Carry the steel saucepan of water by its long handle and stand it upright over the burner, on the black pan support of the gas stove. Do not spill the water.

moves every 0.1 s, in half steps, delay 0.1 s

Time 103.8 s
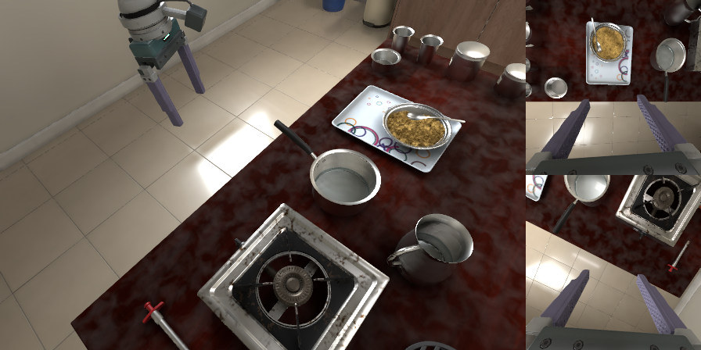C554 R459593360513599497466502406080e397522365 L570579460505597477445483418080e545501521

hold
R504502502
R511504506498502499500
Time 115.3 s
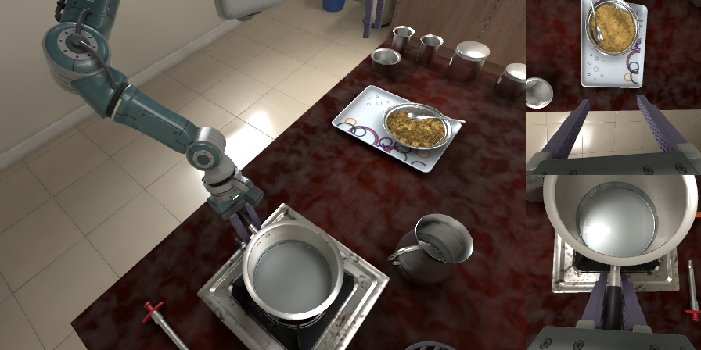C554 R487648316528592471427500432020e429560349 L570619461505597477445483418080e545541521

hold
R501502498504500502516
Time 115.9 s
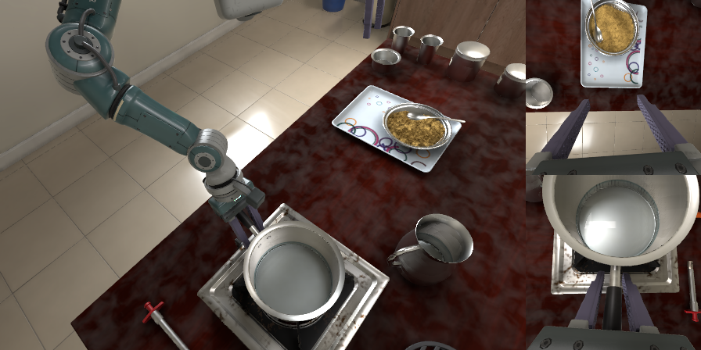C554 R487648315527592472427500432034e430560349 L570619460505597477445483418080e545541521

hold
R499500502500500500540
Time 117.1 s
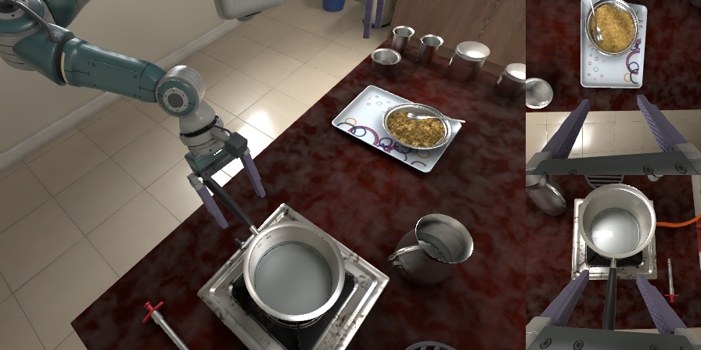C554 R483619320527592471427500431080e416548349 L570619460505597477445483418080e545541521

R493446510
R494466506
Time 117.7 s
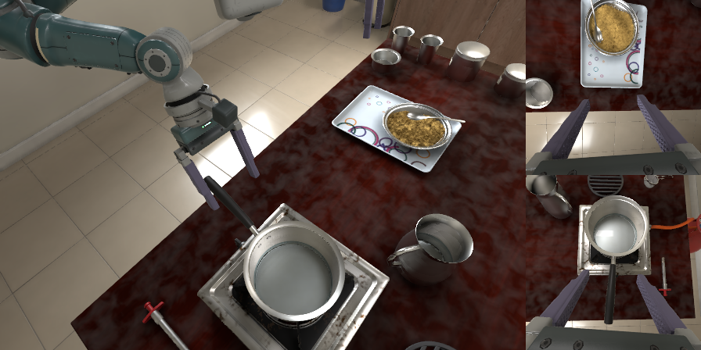C554 R481609322527592471427500431080e411544351 L570619460505597477445483418080e545541521

hold
hold
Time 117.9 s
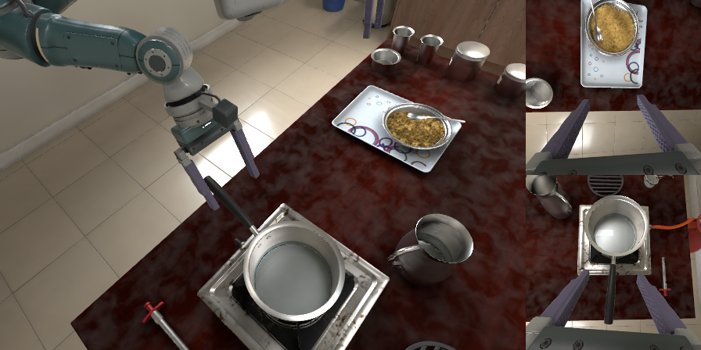C554 R481609322527592472427500431080e411544351 L570619460505597477445483418080e545541521

hold
hold
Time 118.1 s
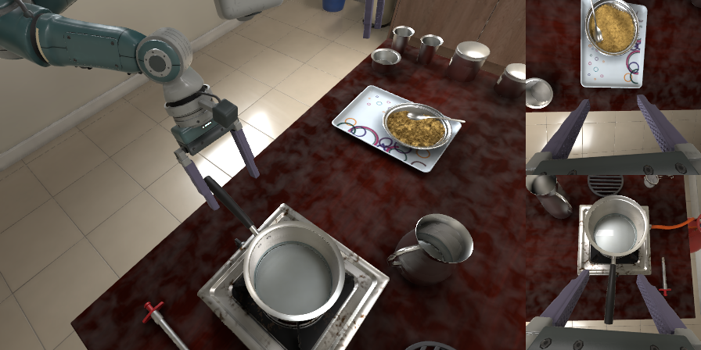C554 R481609322527592472427500431080e411544351 L570619460505597477445483418080e545541521

hold
hold
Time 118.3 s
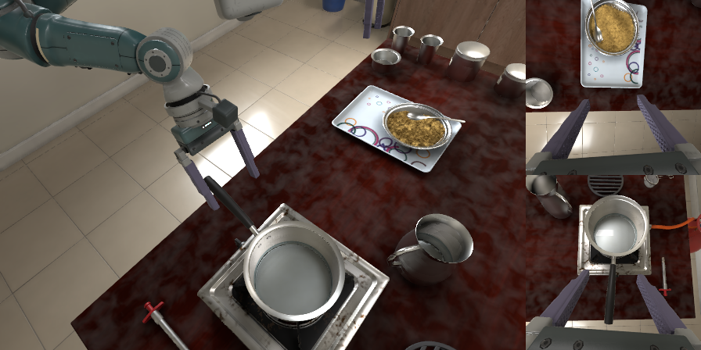C554 R481609322527592472427500431080e411544351 L570619460505597477445483418080e545541521

hold
hold
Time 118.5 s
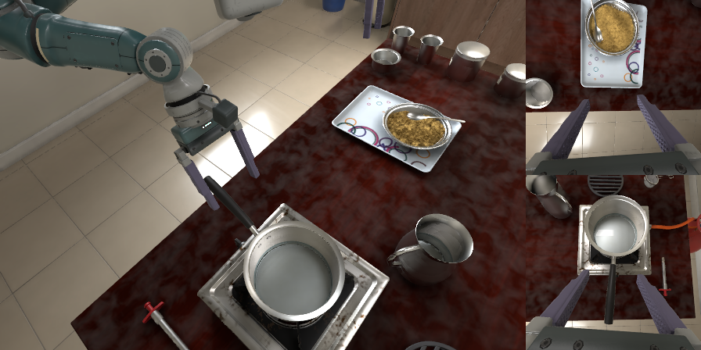C554 R481609322527592472427500431080e411544351 L570619460505597477445483418080e545541521

done
